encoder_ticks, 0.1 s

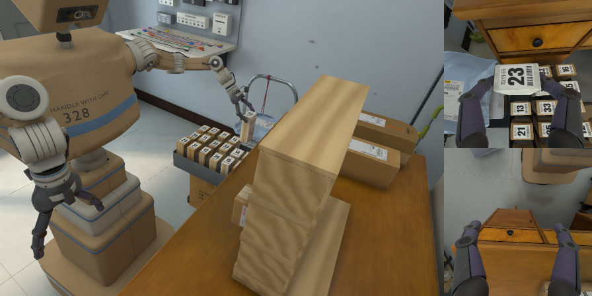R joints 125 42 -105 120 -84 22 76, 349 -279 406, 0 0 -100, 0 100 0, 126, tips 0 -74 146, 0 74 147. L joints -29 61 48 84 -58 -2 144, 368 655 286, 70 0 -71, -4 -100 -3, 64, tips 0 40 146, 0 -41 146. Torso joints 360. Base. Camera 787 -456 915, -36 73 -58, 86 50 8
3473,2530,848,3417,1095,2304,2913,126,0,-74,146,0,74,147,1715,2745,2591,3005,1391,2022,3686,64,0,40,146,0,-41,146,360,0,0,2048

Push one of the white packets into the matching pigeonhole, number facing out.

3473,2530,848,3418,1095,2303,2914,126,0,-74,146,0,74,147,1676,2721,2705,3104,1335,2022,3670,50,0,7,136,0,8,128,360,0,0,2048
